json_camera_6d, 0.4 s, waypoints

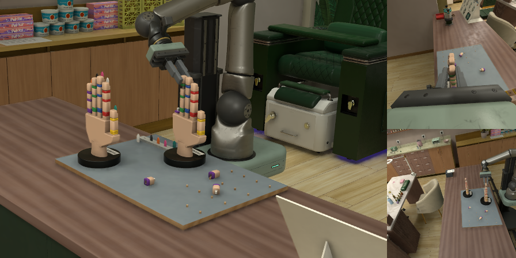R -29 -142 1810, 47 75 -46, -80 16 -57, 18. Base. Camera 670, 3 -95 -30
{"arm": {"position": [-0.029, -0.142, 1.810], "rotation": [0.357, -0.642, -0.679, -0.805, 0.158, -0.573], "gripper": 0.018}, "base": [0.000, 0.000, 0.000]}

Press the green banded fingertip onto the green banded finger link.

{"arm": {"position": [-0.028, -0.127, 1.813], "rotation": [0.370, -0.623, -0.690, -0.806, 0.154, -0.571], "gripper": 0.000}, "base": [0.000, 0.000, 0.000]}
